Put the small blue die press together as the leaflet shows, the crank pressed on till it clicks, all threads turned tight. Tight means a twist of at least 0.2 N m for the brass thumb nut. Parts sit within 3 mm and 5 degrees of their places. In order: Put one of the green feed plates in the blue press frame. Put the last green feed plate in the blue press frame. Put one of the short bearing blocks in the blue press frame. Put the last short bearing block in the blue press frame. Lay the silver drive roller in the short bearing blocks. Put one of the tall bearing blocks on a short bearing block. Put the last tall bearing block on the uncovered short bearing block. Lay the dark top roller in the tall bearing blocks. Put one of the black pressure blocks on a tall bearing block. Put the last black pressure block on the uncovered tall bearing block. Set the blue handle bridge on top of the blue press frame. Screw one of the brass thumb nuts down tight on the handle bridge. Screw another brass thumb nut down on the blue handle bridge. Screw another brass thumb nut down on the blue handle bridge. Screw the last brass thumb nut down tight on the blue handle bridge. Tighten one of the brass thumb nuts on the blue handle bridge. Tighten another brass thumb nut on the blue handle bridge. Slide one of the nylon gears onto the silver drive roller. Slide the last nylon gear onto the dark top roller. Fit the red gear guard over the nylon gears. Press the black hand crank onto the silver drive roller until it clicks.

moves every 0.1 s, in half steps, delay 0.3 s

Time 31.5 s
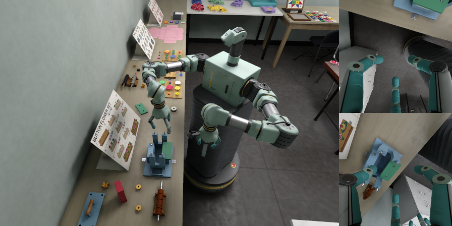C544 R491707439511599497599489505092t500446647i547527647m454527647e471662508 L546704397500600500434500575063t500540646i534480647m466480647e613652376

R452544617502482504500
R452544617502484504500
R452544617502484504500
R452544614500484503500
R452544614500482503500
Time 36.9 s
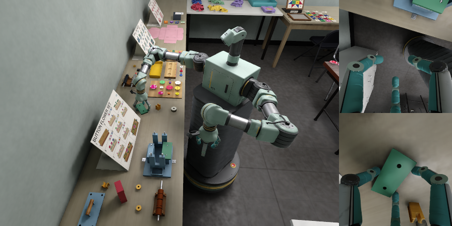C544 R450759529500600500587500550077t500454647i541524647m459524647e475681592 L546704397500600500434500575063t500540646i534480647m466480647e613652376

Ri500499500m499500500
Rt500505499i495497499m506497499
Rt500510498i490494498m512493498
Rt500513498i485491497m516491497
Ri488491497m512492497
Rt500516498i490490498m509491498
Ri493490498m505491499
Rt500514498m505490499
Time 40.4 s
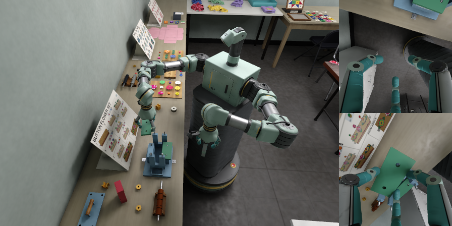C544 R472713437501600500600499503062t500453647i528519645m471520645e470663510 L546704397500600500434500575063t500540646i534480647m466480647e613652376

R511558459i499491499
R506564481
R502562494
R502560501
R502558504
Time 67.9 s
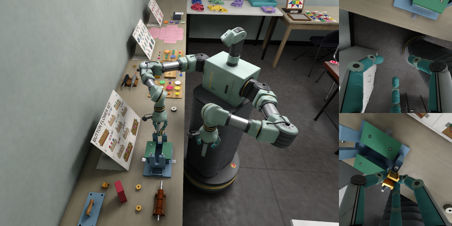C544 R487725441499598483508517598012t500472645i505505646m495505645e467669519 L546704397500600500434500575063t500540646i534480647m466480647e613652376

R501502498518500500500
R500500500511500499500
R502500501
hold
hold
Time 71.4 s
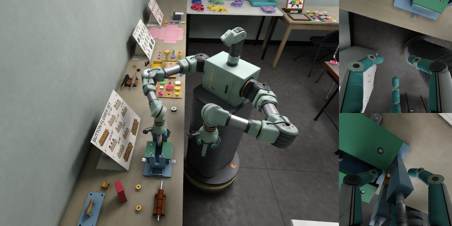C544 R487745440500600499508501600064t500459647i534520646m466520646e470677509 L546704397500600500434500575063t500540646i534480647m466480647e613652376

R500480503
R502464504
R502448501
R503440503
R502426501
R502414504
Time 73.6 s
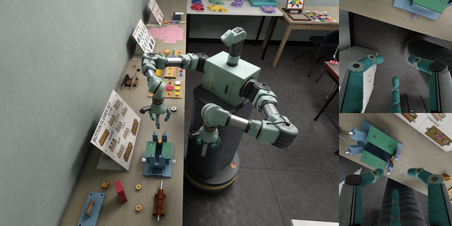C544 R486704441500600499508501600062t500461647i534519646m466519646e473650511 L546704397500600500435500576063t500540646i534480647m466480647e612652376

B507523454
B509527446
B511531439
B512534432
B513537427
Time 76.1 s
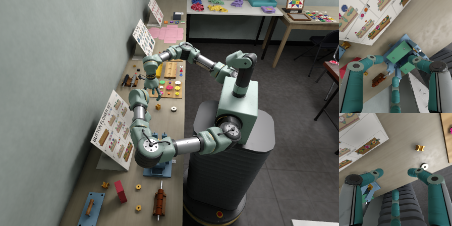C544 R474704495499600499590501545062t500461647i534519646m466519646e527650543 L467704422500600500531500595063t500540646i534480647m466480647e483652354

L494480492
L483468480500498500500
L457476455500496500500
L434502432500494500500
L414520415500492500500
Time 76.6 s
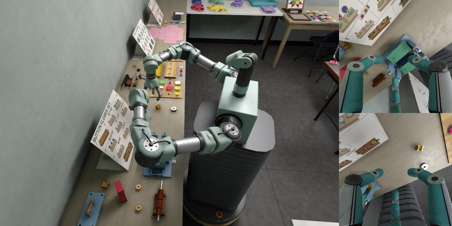C544 R474704495499600499589501545062t500461647i534519646m466519646e526650543 L466703421500600500531500595063t500540646i534480647m466480647e484650353

L408528407500490500500
L407528406499490502500
L408528407499492502500
L408526407499492502500
L408526407499492502500
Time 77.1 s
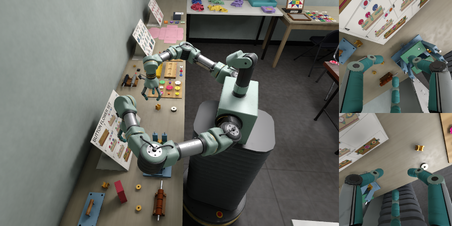C544 R474704495499600499589501545062t500461647i534519646m466519646e526650543 L449705405501600500525499597063t500540646i534480647m466480647e488652345

L408528410500490503500
L411534413500492503500
L422546422499492502500
L434560432499494502500
L451574453
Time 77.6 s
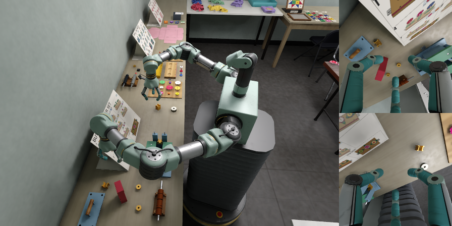C544 R474704495499600500589501545062t500461647i534519646m466519646e526650543 L428712384501600501519499598063t500540646i534480647m466480647e487656345

L466582466499496502500
L482586481
L492584491
L500582500500500503500
L503578500
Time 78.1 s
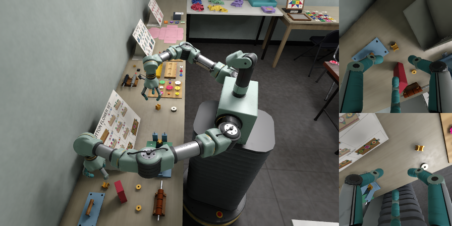C544 R474704495499600500589501545062t500461647i534519646m466519646e526650543 L416725372501600500515499599063t500540646i534480647m466480647e483663350

L504564501
L504548501
L505524504
hold
L504498501
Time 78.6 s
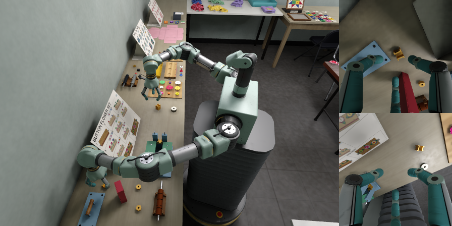C544 R474704495499600500589501545062t500461647i534519646m466519646e526650543 L414745370500600500514500599063t500540646i534480647m466480647e482675352

hold
hold
Lt500501500i497502501m503502501
hold
hold
Li497502501m503502501
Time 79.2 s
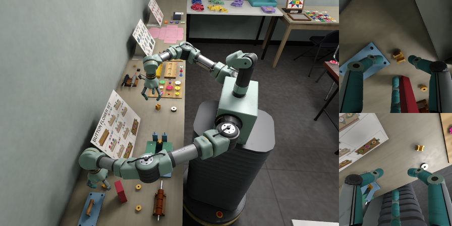C544 R474704495499600500589501545062t500461647i534519646m466519646e526650543 L414748370500600500514500599063t500540646i534480647m466481647e482676352

Li497502501m503502501
hold
Li496502500m504502500
Li496502500m504502500
Li496502500m504502500
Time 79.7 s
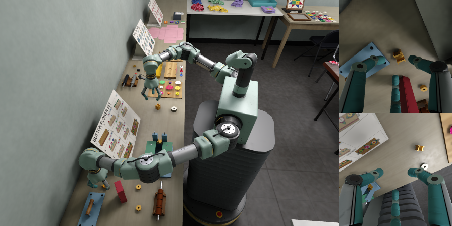C544 R474704495499600499589501545062t500461647i534519646m466519646e526650543 L414748370500600500514500599056t500541646i529483648m471483648e482676352

Li496502500m504502500
Li495503500m505503500
Li495503499m505503499
Li495503499m505503499
L504500501i495503499m505503499
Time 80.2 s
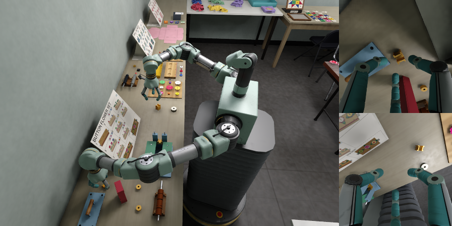C544 R474704495499600499589501545062t500461647i534519646m466519646e526650543 L414748370500600500514500599049t500541646i525486648m475486648e482676352

L504516501499504502500i495503499m505503499
L502534501499508502500i495503499m505503499
L502546501
L503546500
L504536501
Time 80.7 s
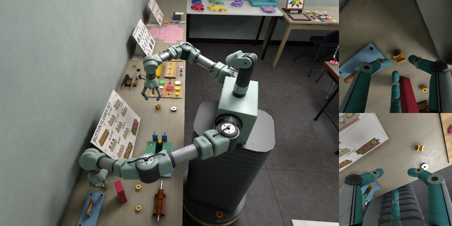C544 R474704495499600499589501545062t500461647i534519646m466519646e526650543 L414749370500600500515500599038t500541646i517490647m483490647e482676352

L504524501
L504510501500500500500
hold
hold
hold
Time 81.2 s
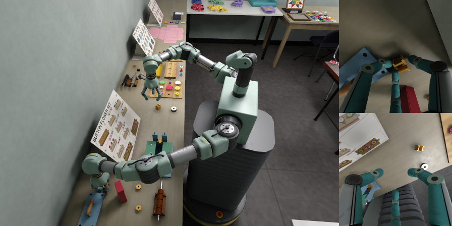C544 R474704495499600500589501545062t500461647i534519646m466519646e526650543 L414759370500600500518500598034t500541646i515492646m485492646e481682354

hold
hold
L504494501
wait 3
Lt500496500i497502500m503502500
Li496502500m504502500
Lt500496500i496502500m504502500
Lt500496500i496502500m504502500
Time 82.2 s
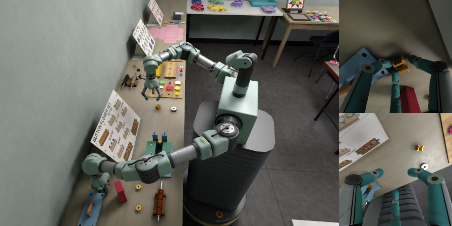C544 R474704495499600499589501545062t500461647i534519646m466519646e526650543 L414759370500600500518500598033t500540646i514492646m486492646e481682354

Lt500496500i496502500m504502500
Lt500496500i496503500m504503500
Lt500496500i496503500m504503500
Lt500496501i495503500m505503500
Lt500499500i498502499m503502499
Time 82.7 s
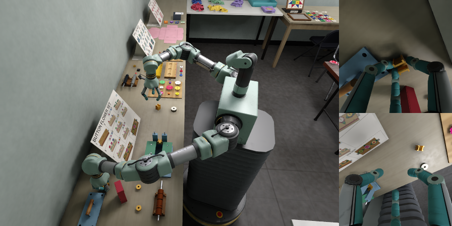C544 R474704495499600500589501545062t500461647i534519646m466519646e526650543 L414759370500600500518500598021t500534646i509494647m491494647e481682354

Lt500495498i493504495m507505495
Lt500490496i488507491m512508491
Lt500488496i487508490m513508490
Li487508491m513508491
hold
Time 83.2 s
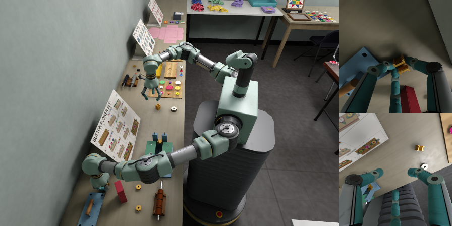C544 R474704495499600500589501545062t500461647i534519646m466519646e526650543 L414759370500600500518500598015t500532646i506496646m494496646e481682354

Li487507492
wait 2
L504476501
L504454501
L504428501
L504412501
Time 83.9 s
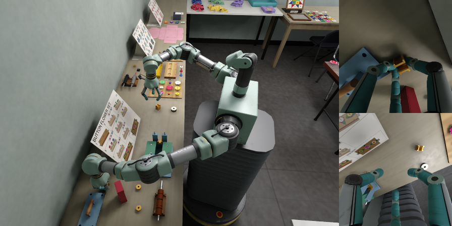C544 R474704495499600500589501545062t500461647i534519646m466519646e526650543 L414759370500600500518500598014t500532646i506497646m494497646e481682354

L504392501
L504378501
L505374504
L504384501
L504410501
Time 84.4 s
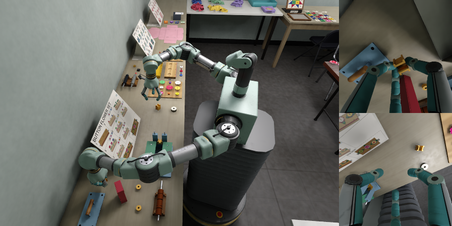C544 R474704495499600500589501545062t500461647i534519646m466519646e526650543 L414744370500600500518500598014t500532646i506497646m494497646e482674351

L504438501
L503466503
hold
L504494501
hold
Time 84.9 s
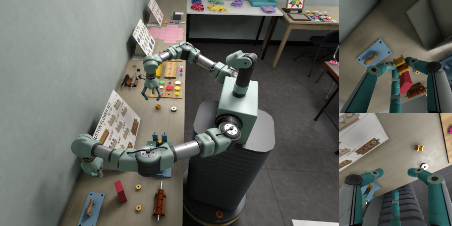C544 R474704495499600499589501545062t500461647i534519646m466519646e526650543 L414721370500600500518500598014t500532646i506497646m494497646e483661351

hold
hold
B499495506
B498487516
B498477529
B497467540
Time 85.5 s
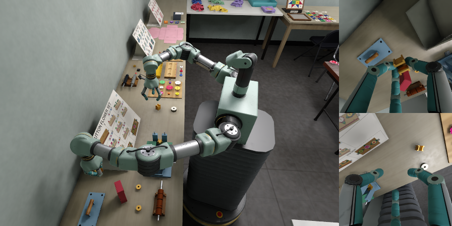C544 R474704495499600500589501545062t500461647i534519646m466519646e526650543 L414721370500600500518500598014t500532646i506497646m494497646e484661351

B496458550
B495451559
B496445566
B496440573
B496436577
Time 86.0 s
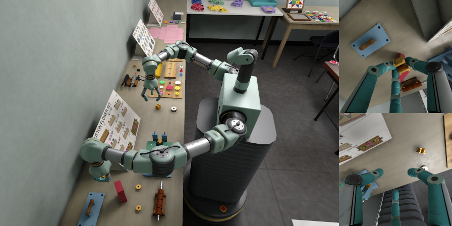C544 R473704494499600499583501557062t500461647i534519646m466519646e517650550 L431720361500600500504500600014t500532646i506497646m494497646e505660353

B495434580
B496434580
B496435578
B496438575
B496442570
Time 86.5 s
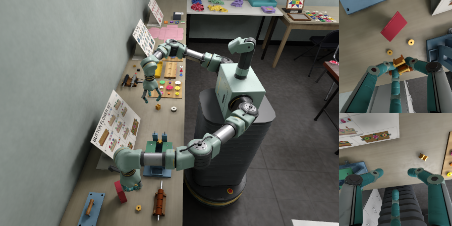C544 R472704490500600499564501577062t500461647i534519646m466519646e499650556 L468721351500600500477500597014t500532646i506497646m494497646e542661364

B496448563
B496455555
B496463545
B497472534
B498482523
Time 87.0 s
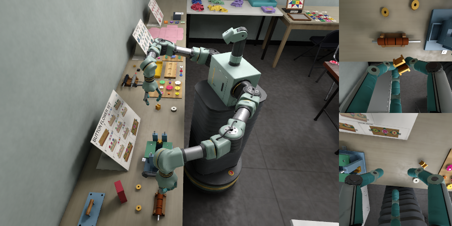C544 R472704487500600499542501591062t500461647i534519646m466519646e482650557 L504720352500600500453500588014t500532646i506497646m494497646e571661382

B499491511
hold
hold
hold
hold
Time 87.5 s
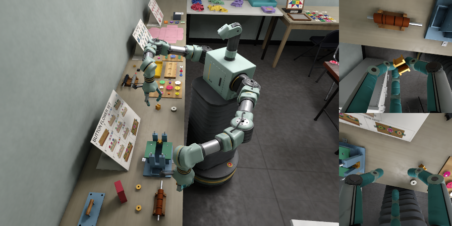C544 R472704486500600499533501594062t500461647i534519646m466519646e477650556 L516720354500600499445500583014t500532646i506497646m494497646e579661388

hold
hold
hold
hold
L498478509500502500500
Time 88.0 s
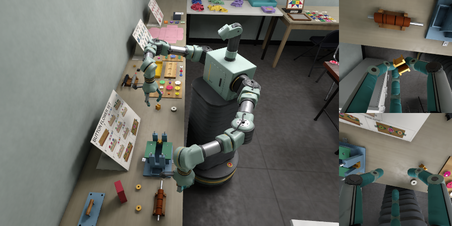C544 R472704486500600499534501594062t500461647i534519646m466519646e477650557 L516720354500600500445500583014t500532646i506497646m494497646e579661388

L490460521502508501500t500481493i479512484m522512484
L468460549505520504500t500470486i469518470m531518470
L446476578507532504500t500468485i467519467m534519467
L429492597510542504500t500469485i467519467m533519467
L424496603512544505500
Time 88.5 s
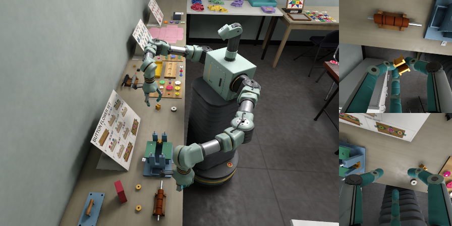C544 R472704485500600499534501594062t500461647i534519646m466519646e477650557 L515717355500600500447500585013t500532646i505497645m495497646e578658389

R500498503 L424498603513546503500
L424498603513546503500
L425498605513546503500
L428500602511544502500
L440512585510536501500
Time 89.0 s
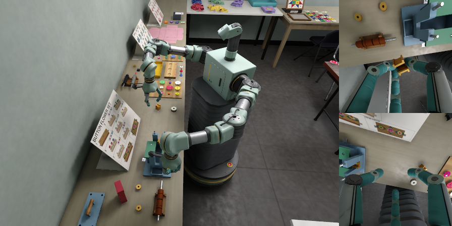C544 R472704486500600499534501594062t500461647i534519646m466519646e477650557 L499716376498600509476491597012t500530646i505496645m495496645e566658395

L455528564507526501500
L476536537504514501500
L493532518
L502520507
hold
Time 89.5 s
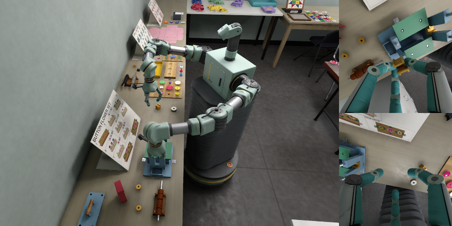C544 R472704486500600499534501594062t500461647i534519646m466519646e477650557 L484719395501599517504483598012t500530646i505496645m495496645e552661405

hold
hold
hold
hold
L506498502
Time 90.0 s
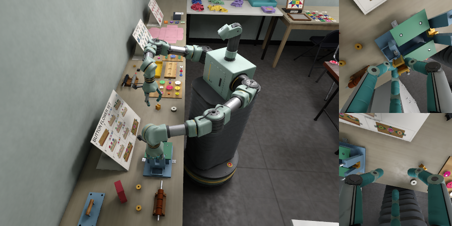C544 R472704486500600499534501594062t500461647i534519646m466519646e477650557 L484723396501598517506483598012t500530646i505496645m495496645e552663405

hold
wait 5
L505502504503500500500
L505506504504500501500
L505508504
L505506504
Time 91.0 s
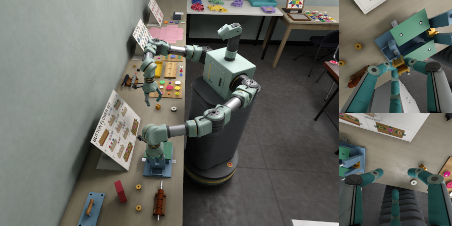C544 R472704486500600499534501594062t500461647i534519646m466519646e477650557 L484723396501598518506482598012t500530646i505496645m495496645e552663404

L505502507
L504500511
L504500511497498500500
L505500510493498502500
L505502510485500503500i467520467
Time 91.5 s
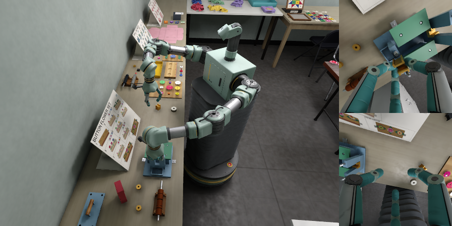C544 R472704486500600499534501594062t500461647i534519646m466519646e477650557 L484725396500598519506481598012t500530646i505496645m495496645e552664404

L505502510476500503500
L503502508476500500500
L502502507480500501500
hold
hold
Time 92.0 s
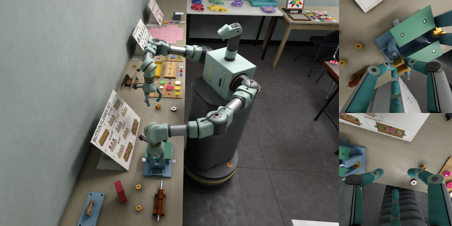C544 R472704486500600499534501594062t500461647i534519646m466519646e477650557 L484726397499600507505493600012t500530645i505496645m495496645e555663402

hold
L503512503500500500500
L503528503
L503542503
L503544503
